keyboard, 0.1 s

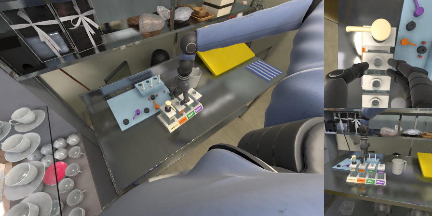R 104 622 530, -4 100 -2, -61 -1 79, 48, tips 0 -36 177, 15 35 178, -15 34 178. Head -24 53. Camera 805, 0 80 59, 100 0 0

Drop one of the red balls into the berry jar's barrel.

> r2
